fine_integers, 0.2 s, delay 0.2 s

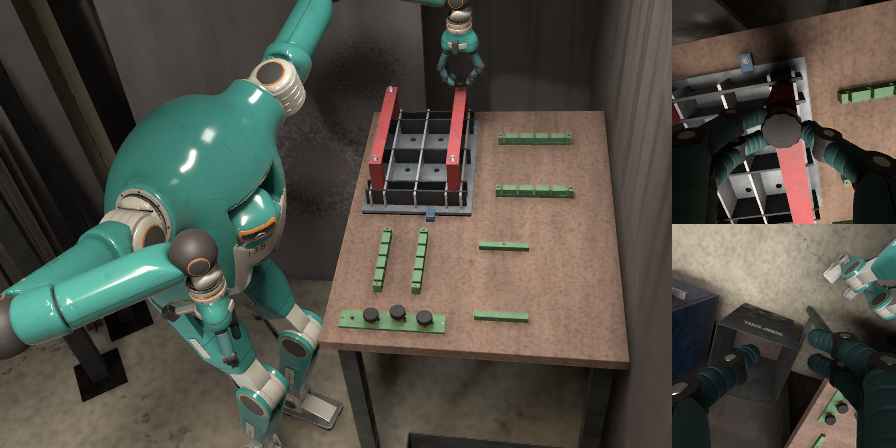R 310 -322 258, 0 0 -100, -68 73 0, 39, tips 0 -29 146, 12 27 147, -12 27 147. L 316 641 172, 0 1 -100, 99 11 0, 24, tips 0 21 145, 12 -21 146, -12 -20 146. Base. Camera 975 -824 1267, -44 57 -69, 86 49 -14
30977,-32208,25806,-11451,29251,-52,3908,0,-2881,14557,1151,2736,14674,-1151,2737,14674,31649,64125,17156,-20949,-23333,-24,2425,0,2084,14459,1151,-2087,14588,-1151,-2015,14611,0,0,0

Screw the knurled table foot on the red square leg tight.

30978,-32190,25825,-11451,29246,-50,3945,0,-2921,14583,1152,2773,14682,-1152,2773,14682,31567,64055,17155,-29048,-11854,80,940,0,269,13746,1151,-688,14088,-1152,-523,14112,12,-16,-4
